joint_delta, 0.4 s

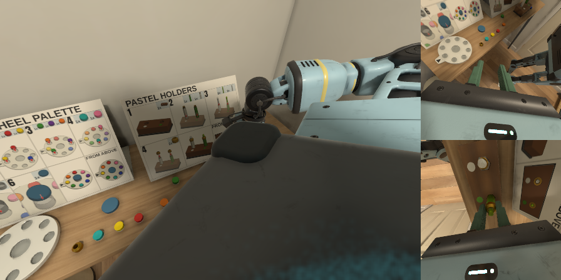R joints 84 108 -82 136 -95 74 141, 248 -461 108, 0 0 -100, 92 -39 0, 22. L joints 72 80 -46 111 -50 71 121, 412 296 249, 7 -77 -63, -99 -10 2, 34. Torso joints 467. Base. Head -54 46. Camera 121 -66 547, 41 -57 -72, -81 -58 0

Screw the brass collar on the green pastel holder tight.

R497500503500501499457478 B500500500
